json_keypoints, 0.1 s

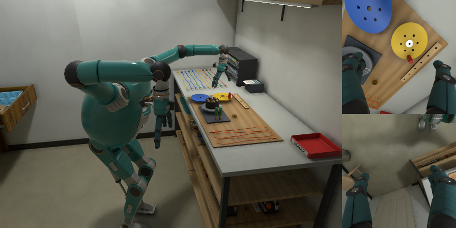R 367 -485 296, 0 0 -100, 0 100 0, 126, tips 0 -75 146, 12 74 147, -12 74 147. L 540 500 154, 2 0 -100, 60 80 1, 126, tips 0 84 140, 12 -82 141, -12 -82 142. Base. Camera 592 -1274 785, -21 87 -45, 97 22 -2
{"right": {"points": [367.3, -484.9, 415.8, 367.3, -558.1, 295.9, 367.2, -412.0, 295.8], "thumb": [0.0, -74.9, 145.6], "index": [11.5, 73.6, 146.7], "middle": [-11.5, 73.6, 146.7]}, "left": {"points": [537.9, 499.5, 274.1, 583.3, 558.6, 155.1, 496.1, 441.4, 153.2], "thumb": [0.0, 83.6, 140.3], "index": [11.5, -82.3, 141.4], "middle": [-11.5, -81.8, 142.0]}, "base": [0.0, 0.0, 0.000]}

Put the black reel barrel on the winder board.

{"right": {"points": [367.2, -485.0, 415.9, 367.3, -558.1, 295.9, 367.2, -412.0, 295.9]}, "left": {"points": [525.5, 447.3, 279.1, 578.1, 498.6, 159.4, 475.5, 394.7, 158.9], "thumb": [0.0, 84.1, 140.1], "index": [11.5, -82.4, 142.4]}, "base": [0.0, 0.2, 0.000]}
